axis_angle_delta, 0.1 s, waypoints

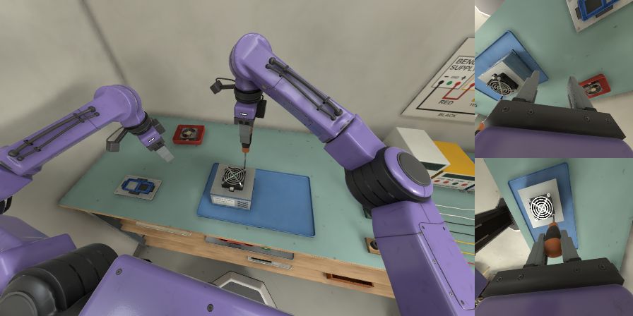R 499 101 295, 0 -1 -100, 100 3 0, 29. L 430 368 212, 17 -11 -98, 57 82 0, 56. Base. Head 16 50. Camera 124 22 642, 62 18 -77, 28 -96 0

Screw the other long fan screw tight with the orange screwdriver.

right position: 0.0 0.0 -0.5; rotation: 0.00 0.00 -1.00 9.5; gripper: 1.9
left position: 0.0 -0.1 0.0
base: 0.0 0.0 0.0
head: -0.3 0.0
